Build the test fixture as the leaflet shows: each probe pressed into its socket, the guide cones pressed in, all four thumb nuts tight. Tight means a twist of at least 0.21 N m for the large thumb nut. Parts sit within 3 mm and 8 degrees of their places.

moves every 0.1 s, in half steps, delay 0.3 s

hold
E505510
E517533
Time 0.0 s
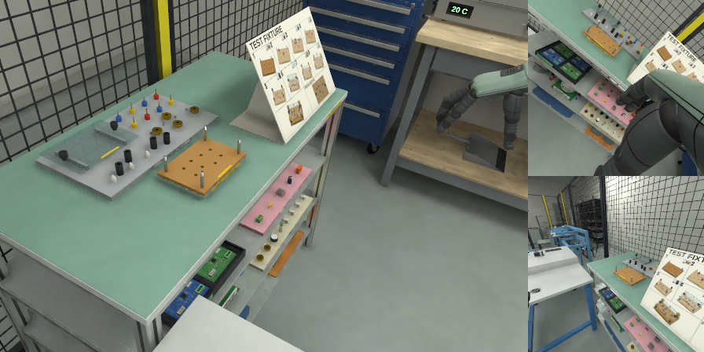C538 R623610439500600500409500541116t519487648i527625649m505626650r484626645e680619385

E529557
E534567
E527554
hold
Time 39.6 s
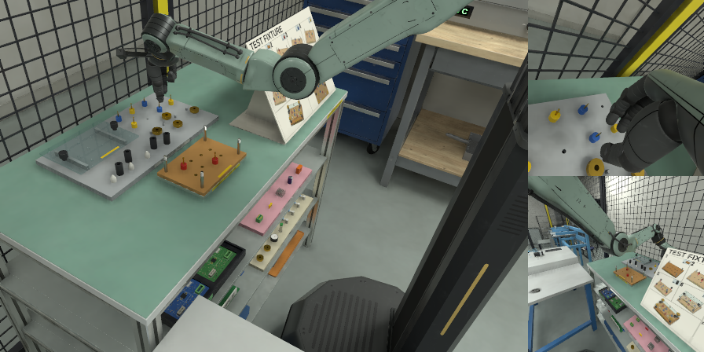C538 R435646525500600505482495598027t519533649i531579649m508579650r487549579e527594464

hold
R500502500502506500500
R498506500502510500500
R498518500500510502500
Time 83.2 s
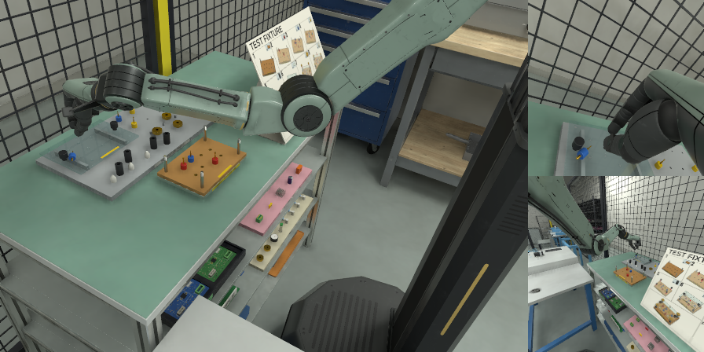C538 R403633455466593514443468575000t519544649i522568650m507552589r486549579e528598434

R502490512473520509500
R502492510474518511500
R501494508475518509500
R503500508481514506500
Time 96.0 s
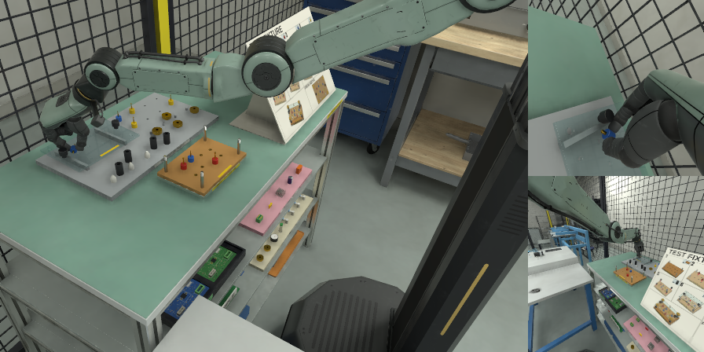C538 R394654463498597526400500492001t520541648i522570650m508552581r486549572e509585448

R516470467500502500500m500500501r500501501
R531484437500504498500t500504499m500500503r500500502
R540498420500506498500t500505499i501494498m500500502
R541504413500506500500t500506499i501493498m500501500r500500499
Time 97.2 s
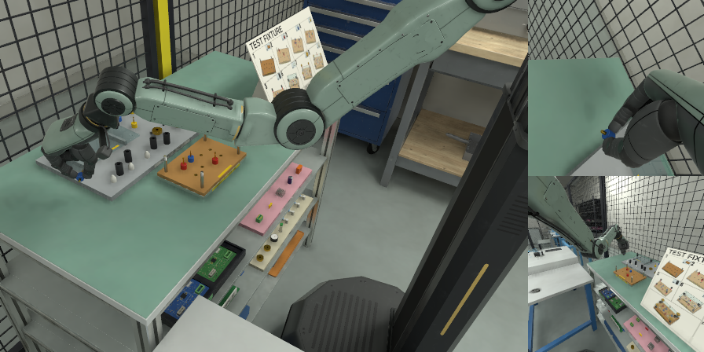C538 R412647426500597526400500500002t520541648i522570650m508554577r486552568e526605429

R512540476
R503532493t501509498
R500518500t500508498i501492497
Rt500505499i501495499r500500501
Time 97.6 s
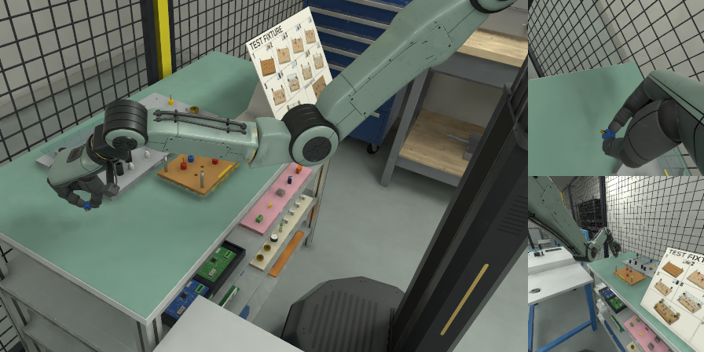C538 R420654411501597526400500504002t520541648i521570650m508554576r486552567e531608423

Ri501496499m500500502r500499502
Rt501505499m500500503r500499503
Rr500499503
R500504500
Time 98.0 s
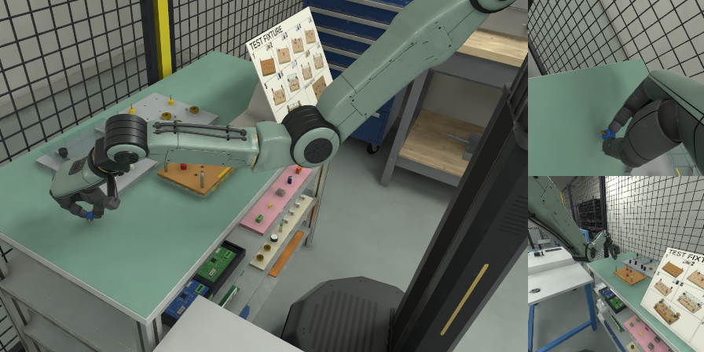C538 R420658410502597526400501505002t520541648i521570650m508554576r486552567e532609422

R500510500m500499502
R500512500
R500510500
R500510500
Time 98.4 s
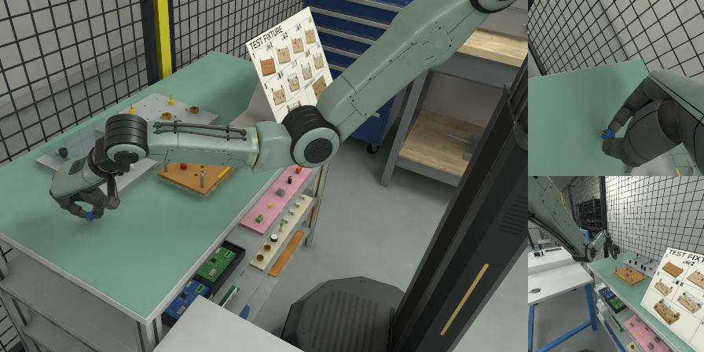C538 R420659410502597526400501505002t520541649i522570651m509554579r486550571e532609422

R500510500t500503499i500496499
Rt500501500i500499500
Rt500499500i500501500
hold
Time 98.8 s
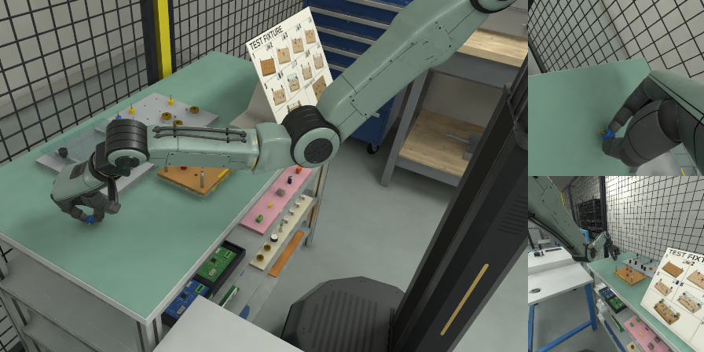C538 R420661410502597526400501505002t520541649i522570651m509553581r486550571e532609422

Rt500499500i500501500
Rt500499500i500501500
Rt501497500i500504500
Rt500493500i499509499m500500502r500499503
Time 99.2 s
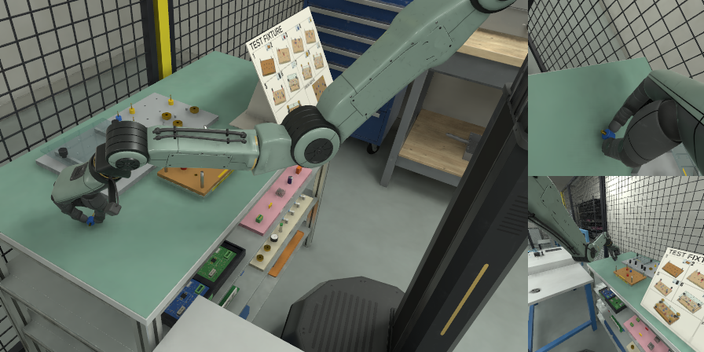C538 R420662410502597526400501505004t520540649i522571651m509553581r486550571e532609422

Rt500493500i498511499m500500505r500499505
Ri498507499m499500506r500499506
Rt500499500i499501500m499500506r500499505
Rm500500503
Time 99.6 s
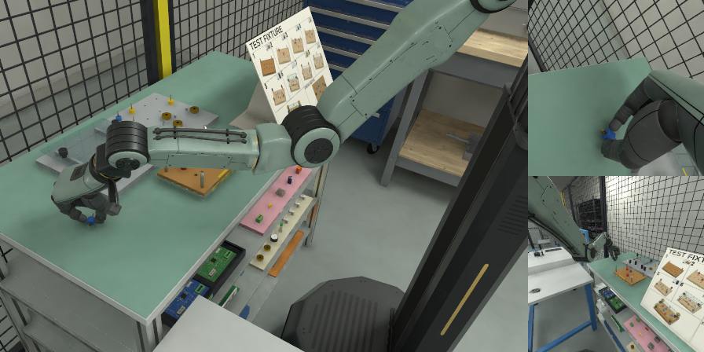C538 R420662410502597526400501505009t520536649i522575650m509553581r486550572e532609422

Rm500500502r500500502
Rr500500501
Ri500499500m500500501
hold
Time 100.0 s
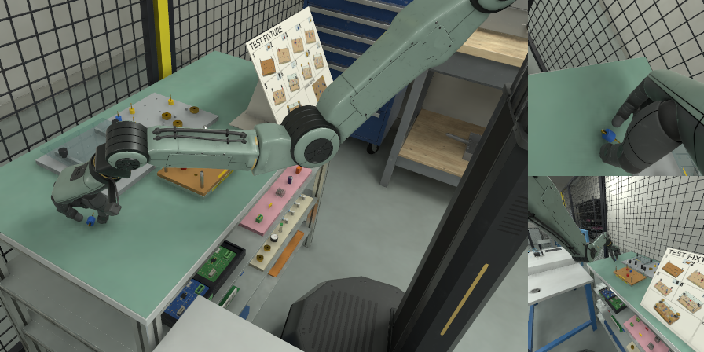C538 R420662410502597526400501505016t520532649i520581650m508552588r487548579e532609422

hold
R502478502498500500500
R501456504496500501500t500504499i500496499r500500499
R500440510486500501500t500501500i500499500r500500501
R501436516476500500500t500502500i500499500r500500501
R502450524470500501500t500504499i500496499m500500498r500500499
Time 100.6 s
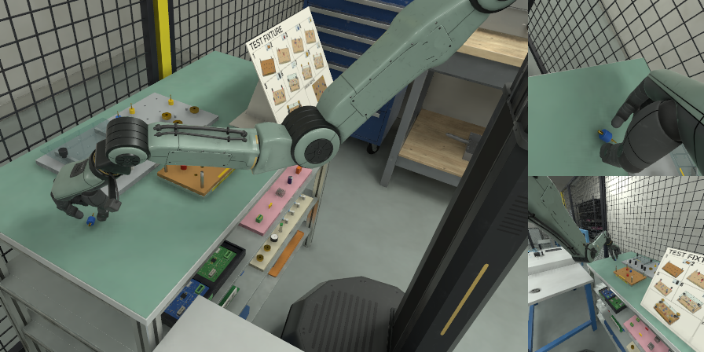C538 R420659411501597525400500505015t520532649i520580650m508552589r487548579e532609423

R503470526465500500500t499500500i500499500m500500501r500500499
R501484526464500500500t500501500i500499500m500500501
R500488524464500500500t500504499i500496499m500500499r500500498
R502488524462500501500t500499500i500501500m500501500r500500501
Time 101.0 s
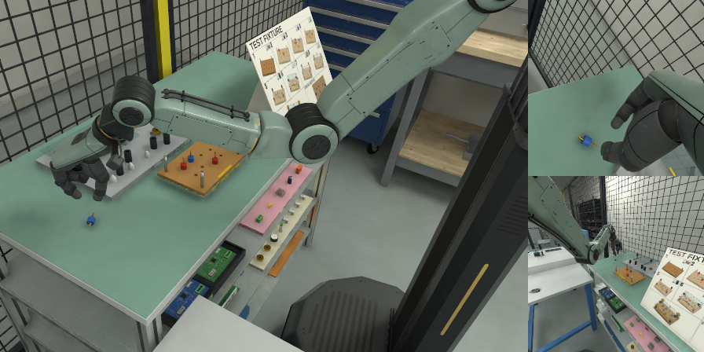C538 R420647413500600506400500504010t520536648i521577649m508552588r487548579e532610428

R503488526462500501500
R501490526464500500500t500496501
R501490526464500500500
R501492526464500502500
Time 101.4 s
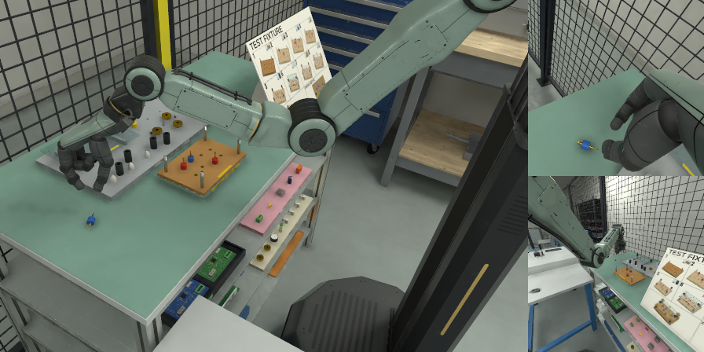C538 R420644418499598478400500504009t519537648i521576649m508552589r487548579e534612436

R502494524464500502500
R502496522467500500500
R502500520472500501500
R500508512480502502500
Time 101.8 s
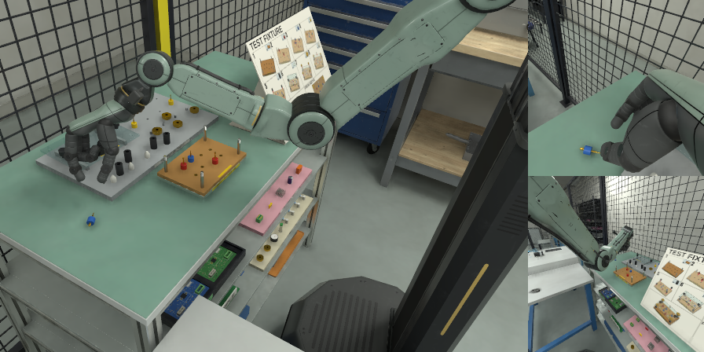C538 R421641422498588452400500504013t519534649i521578650m508553589r487548580e535613445

R501516506488502500500
R501510504
R500504502498500500500
R500500500
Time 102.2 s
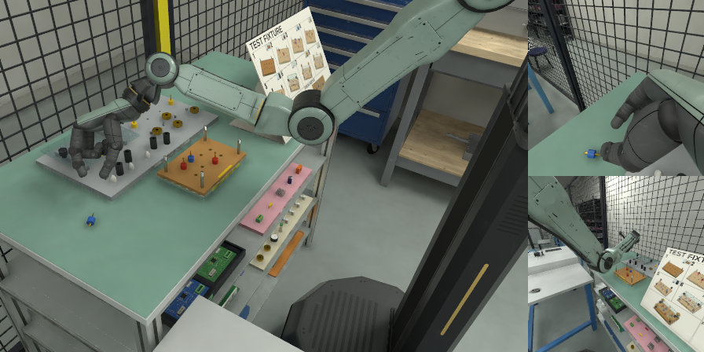C538 R421642425498577437400500504013t519534649i521578650m508553589r487548580e536614450

hold
R500502498
R500514488500496500500
R498528476500492500500
R496542464500488500500
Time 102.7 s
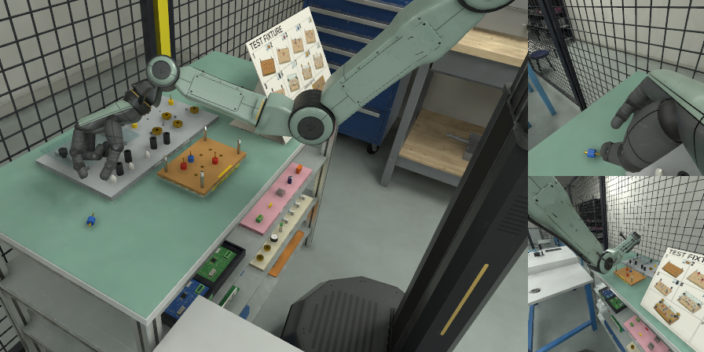C538 R421643425497576435400500504013t519534649i521578650m508553589r487548580e537614451

R494552456502484500500
R494554456502484502500
R496550464500488502500
R498542480500494500500
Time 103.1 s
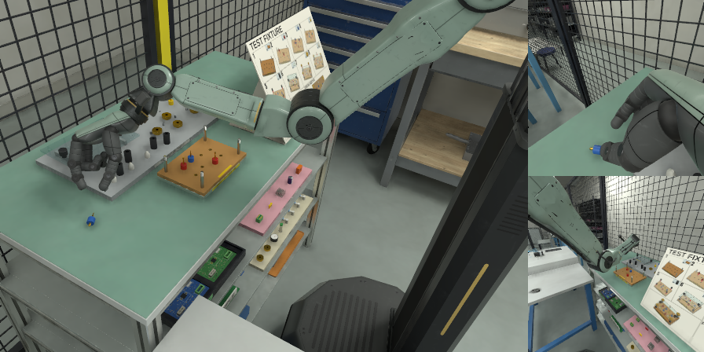C538 R421649420502576435400501498013t519534649i521578650m508553589r487548580e535613449

R501532494
R500522500
R500514500
R500508500
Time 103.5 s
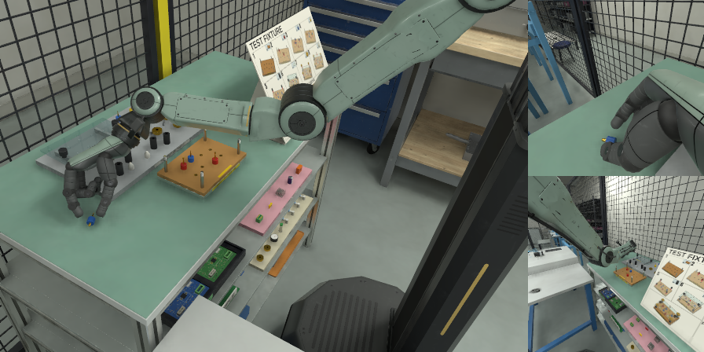C538 R420660412508577436401501489013t519534649i521578650m508553589r487548580e530609447

hold
hold
R500502498t498500500
R502500498t498502500
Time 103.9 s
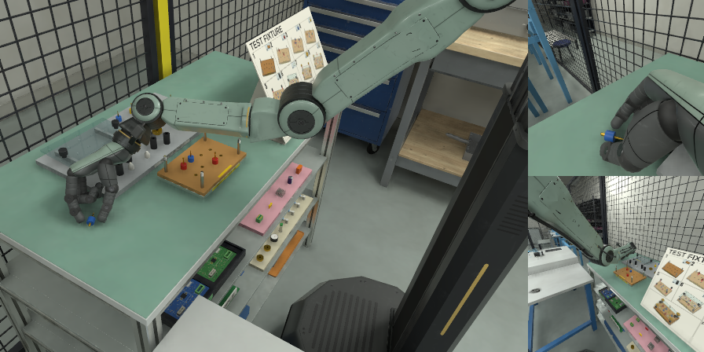C538 R420663413507577436401500489013t521534649i521578650m508553589r487548580e530609447

Rt499505500i500497500
hold
Rt499505500
Rt499505500i500497501
Rt499506500i500497501
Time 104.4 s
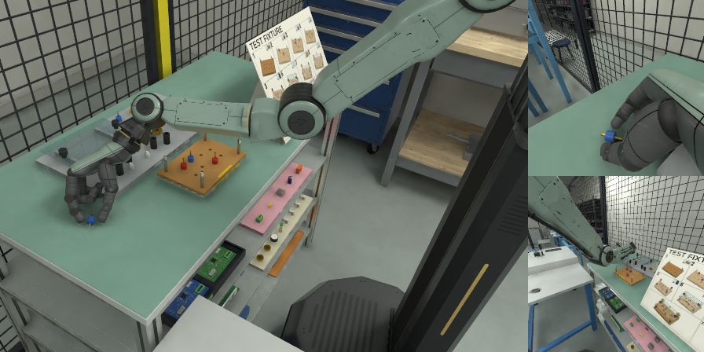C538 R420663412507577436401500489012t520535649i521578650m508553589r487548580e530609447

Rt499507499i500495500
Rt499507499i501493499
Rt499504500i501495500
Rt499506498i501495499r500500499
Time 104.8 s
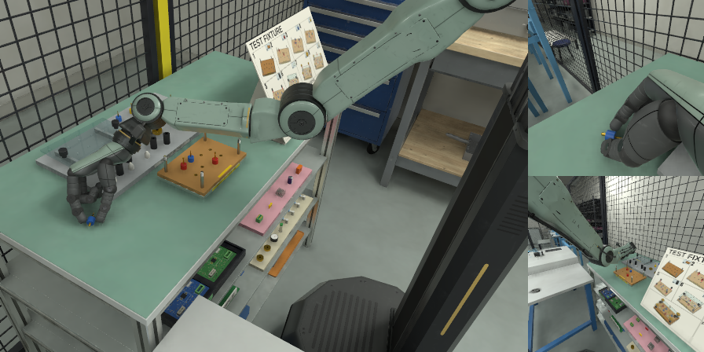C538 R420662412507577436401500489006t521539649i521574651m508553589r487548580e530609447

Rt500510496i502492497m500500497r500500497
Rt500513495i502488495m500500496r500500496
hold
Rm500500496r500500497
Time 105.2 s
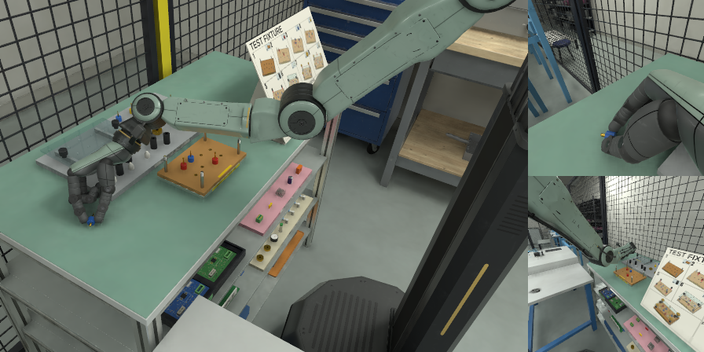C538 R420662412507577436401500489002t521541650i521571651m508553589r487548580e530609447

Rt500509498i501493498m500500496r500500497
Rt499506499i500495499m500500496r500500497
Rm500500496r500501497
R498498500t500508498i501493498m500500496r500501497
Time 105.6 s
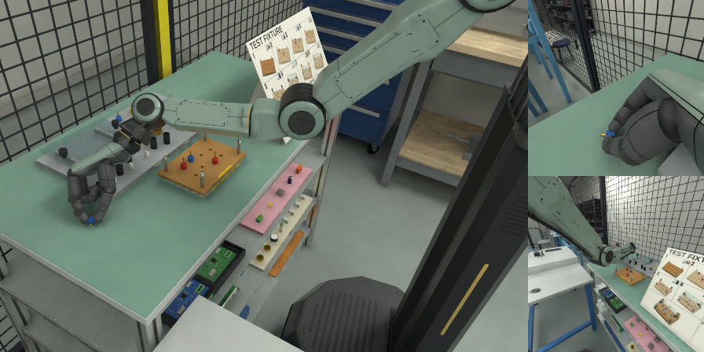C538 R420663412507577436401500489000t521542649i522570650m508553585r487548575e530609447

R500488500t500509497i501491497r500501497
R500474500t500508498i501493498m500501497
R500458500t501506498i501495498m500500499r500501499
R498448502502500502500i501494498m500500501
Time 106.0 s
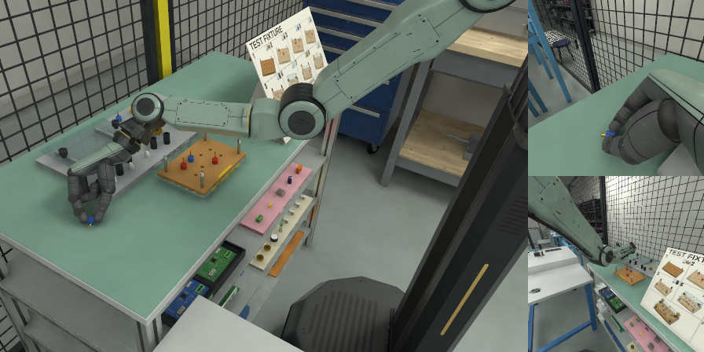C538 R420662412507577436401500489001t520542649i521571650m508553579r487549571e530609447

R496450509514498501500
R491460516525498504500t501507498i501492498
R487472519531500505500t501509498i501491498m500500499r500501499
R487484521533500504500t501510497i501490497m500500498
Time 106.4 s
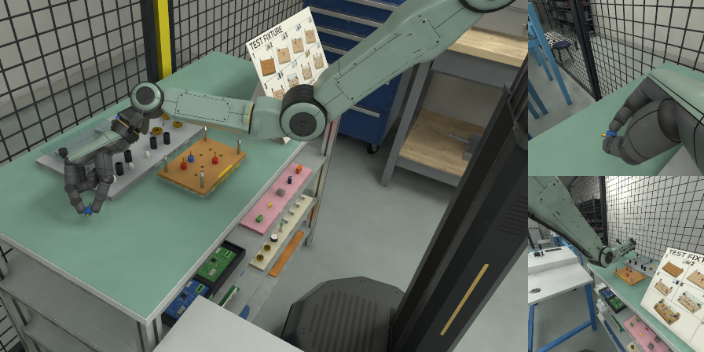C538 R420654413507577437401500489001t520542649i521571650m508553578r486550569e531610447

R488490523535500504500t502511497i502489497r500501499
R485492521535500504500t502509497i502490497r500500499
R485494521535500504500t502511497i502489497
R487496521535500504500t501512496i501488496m500501499
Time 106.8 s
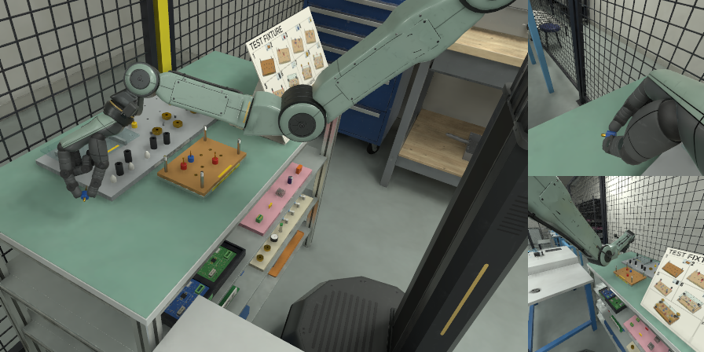C538 R417648418504590456401499489000t520543649i521571650m508553577r486551569e530609445

R487496521535500504500
R487494521536500506500
R487494521534498506500
R487496521533500504500
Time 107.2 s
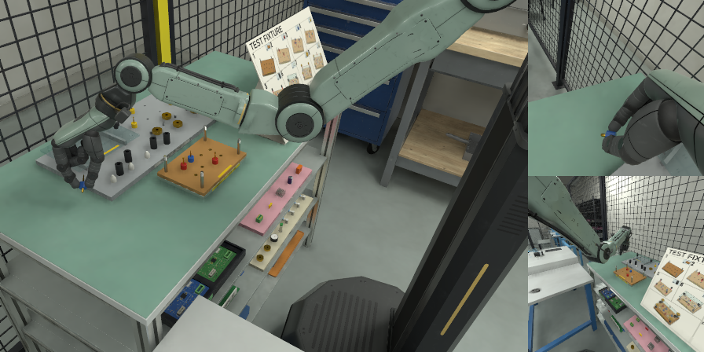C538 R414647424502598481401499489000t521543649i521571651m509554576r486551568e527607441

R487496521535500504500t501508498i501492497
R487498521536500506500t502509497i502491497
R487498519536500506500t502510497i502490497
R487498521535500504500t502512496i502488496
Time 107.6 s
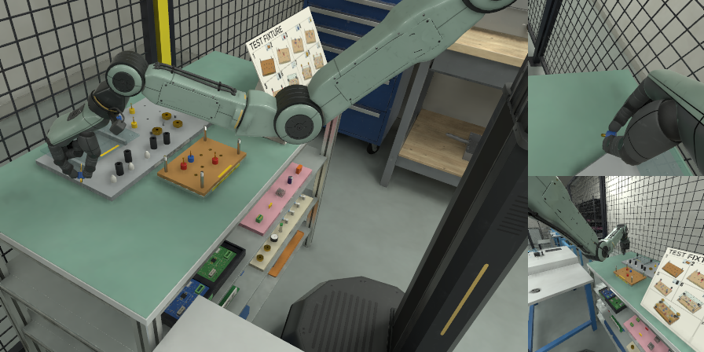C538 R411646430498600507401499488000t520543649i521570650m509554576r486551568e526606438

R487498521535500504500
R487500521536500506500
R487500521536500506500t501511497
R489500520536500506500
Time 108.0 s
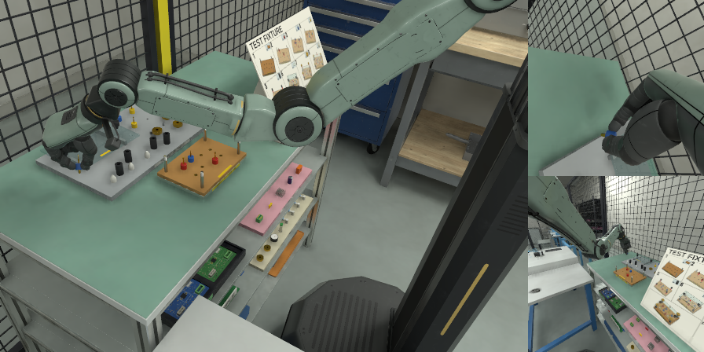C538 R408645436495594533401499488001t521543649i522571650m509554576r486551568e525604433

R490502522533500504500
R488508523533500504500
R487514521531500505500
R491522516527498503500
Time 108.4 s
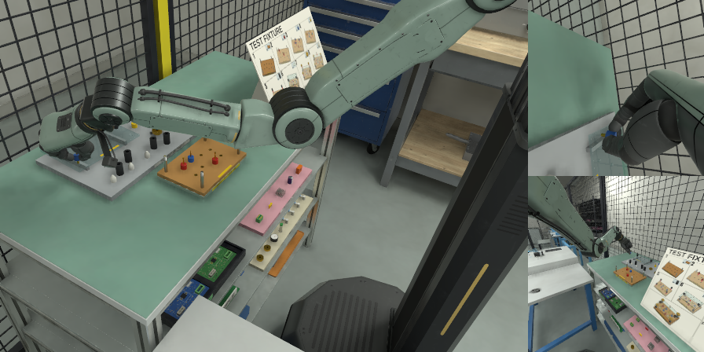C538 R405644442491582557401498488001t521543649i522570650m509554576r486551568e524603430

R496528509517498503500
R498530502
R500518500t502510497i501491497
Rt502506498i501494498
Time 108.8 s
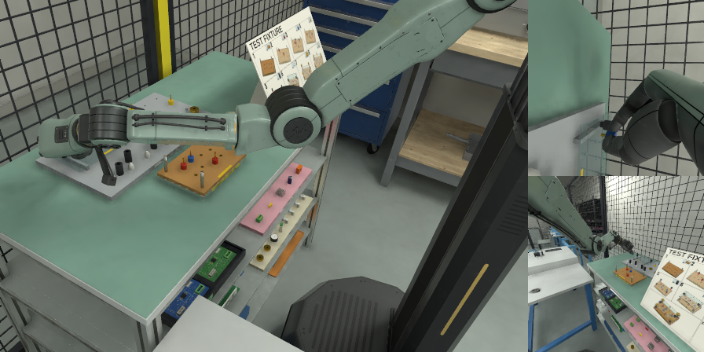C538 R402647447489566574401498487001t521543649i522570650m509554576r486551568e522601427

Rt501505499i500495499m500499501r500500501
Rm500499502r500499502
R500502500m500499503
R500506500i501494498r500499502
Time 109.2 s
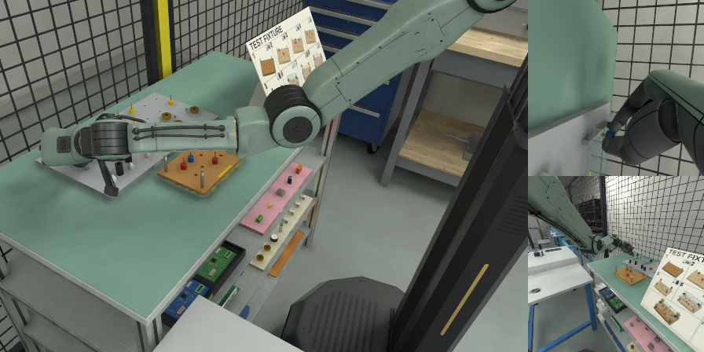C538 R402651447488564576401498487001t521543649i521571650m509554576r486551568e522601427

R500510502
R500510502
R500508500
R500508500
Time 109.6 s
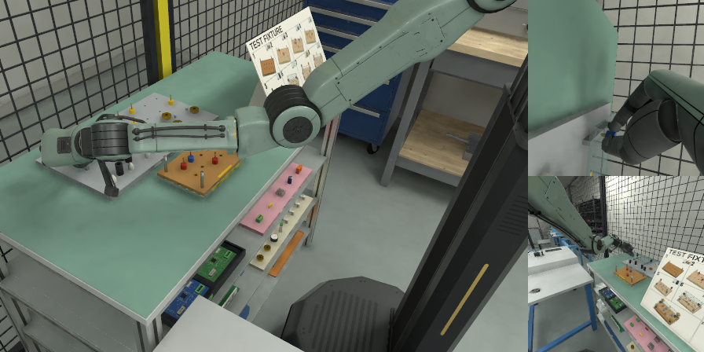C538 R402651447488564576401498487001t521542649i521571651m509553579r487550570e522601427

R500506500
R500502500
hold
hold
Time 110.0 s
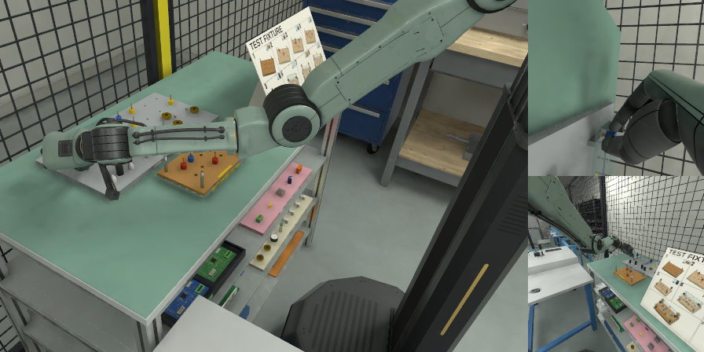C538 R402654447488564576401498487001t521542649i521571650m509553579r487550570e522600427

R500502500
R500504500t500504499i500496499m500500501
Rt500501500i500499500m500500501
Rt500499500i500501500m500500499
Rm500500499
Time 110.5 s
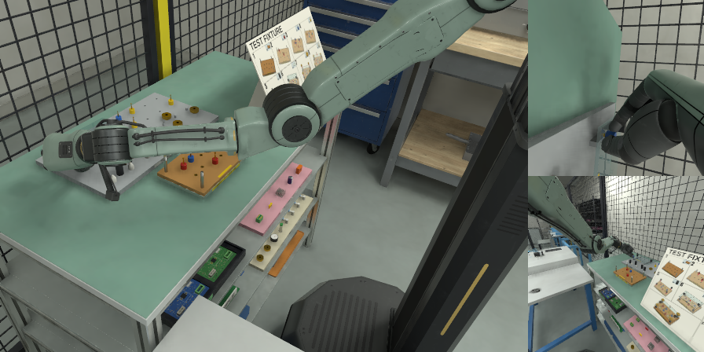C538 R402654447488564576401498487001t521542649i521571650m509553579r487550570e522600427

Rt500499500i500501500
Rt501499500i500501500
Rt501497500i500503500
Rt500492500i499506500m500500502r500499503
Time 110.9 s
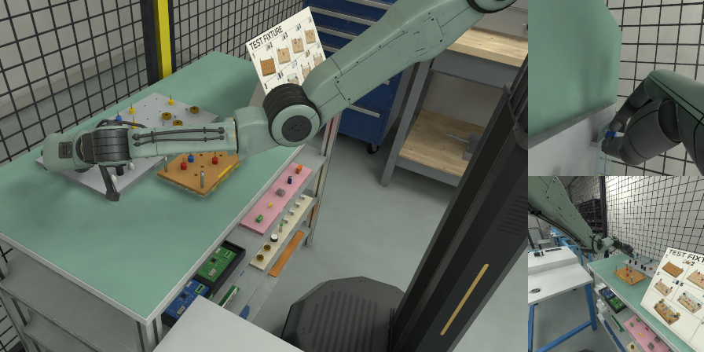C538 R402654447488564576401498487003t521541649i521572650m509553579r487550570e522600427

Rt500489499i499507499m500498505r500499506
Rt499492499m500497505r500499506
Rt499498500i500502500m499498505r500499505
Rt499501500m499500503r500500503
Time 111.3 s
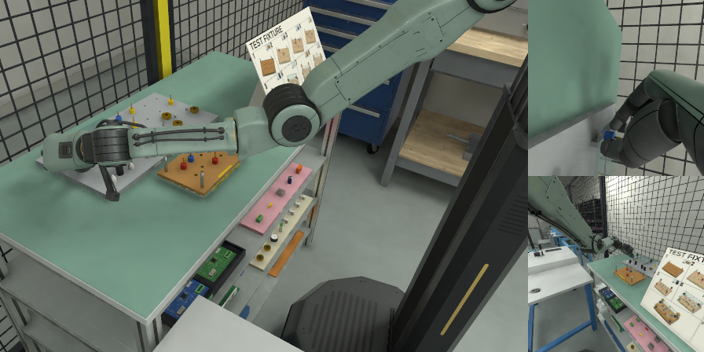C538 R402654447488564576401498487010t521536649i521577650m509553580r487549572e522600427

Rm500500503r500500502
Rt500501500
Rt500501500m500501502r500500501
hold
